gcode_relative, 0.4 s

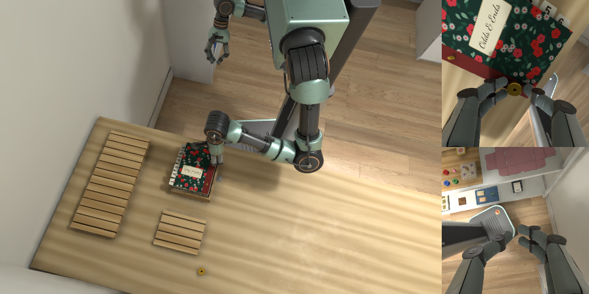R 276 -149 83, 12 38 -92, 91 -42 -6, 8, tips 0 -13 146, 12 12 146, -12 12 147. L 310 296 84, 0 0 -100, 12 -99 0, 26, tips 0 22 145, 12 -21 147, -12 -21 147. Base. Camera 380 802 1245, -8 -42 -90, -100 7 5

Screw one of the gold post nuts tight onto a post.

T1 G91 G1 X0.0 Y0.0 Z0.0 A0.0 B0.0 C0.0 S7.9
T2 G91 G1 X0.7 Y0.6 Z-0.1 A0.0 B0.1 C44.1 S16.1
T2 M100 (thumb) 0.0 -3.7 0.0
T2 M100 (index) 0.0 5.7 0.8
T2 M100 (middle) 0.0 5.2 0.1
